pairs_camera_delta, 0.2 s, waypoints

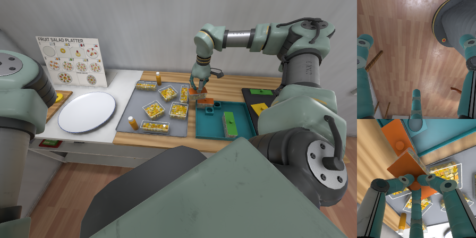R 106 -161 638, 0 57 82, -87 42 -28, 9, tips 0 -13 146, 9 5 145, -13 7 146. L -467 209 231, 0 58 81, 85 -42 30, 142, tips 0 82 147, 71 -41 147, -71 -41 147. Base. Head -31 54. Camera 584, 0 -58 -81

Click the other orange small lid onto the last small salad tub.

R: position x=+19 y=+3 z=-7 rotation rx=-0.1 ry=+1.0 rz=+1.5 grip=+1 thumb thumb_x=+0 thumb_y=+20 thumb_z=-11 index index_x=-23 index_y=-13 index_z=-18 middle middle_x=+24 middle_y=-17 middle_z=-18 | L: position x=-1 y=+0 z=+0 rotation rx=+0.0 ry=+0.1 rz=-0.1 | base forward=+0 left=+0 turn_left=+0.0
